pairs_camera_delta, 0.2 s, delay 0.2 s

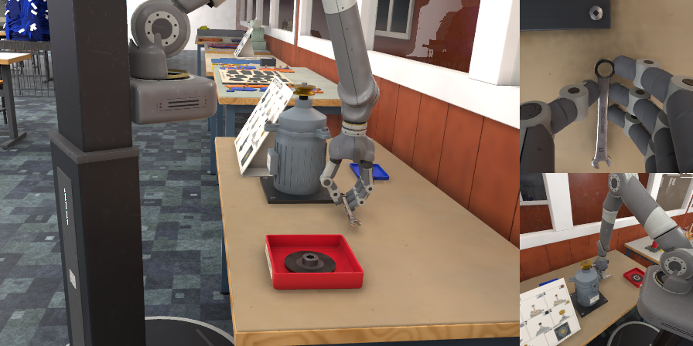R 221 62 1284, -4 92 39, 100 3 4, 7, tips 0 -19 176, 30 14 178, 0 12 177, -30 12 178. Base. Camera 488, 4 -95 -31

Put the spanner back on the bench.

position x=-1 y=+19 z=+6 rotation rx=+0.5 ry=-0.4 rz=-0.2 grip=-7 thumb thumb_x=+0 thumb_y=+5 thumb_z=-2 index index_x=+0 index_y=-3 index_z=-1 middle middle_x=+0 middle_y=-2 middle_z=-1 ring ring_x=+0 ring_y=-3 ring_z=-1 | base forward=+0 left=+0 turn_left=+0.0
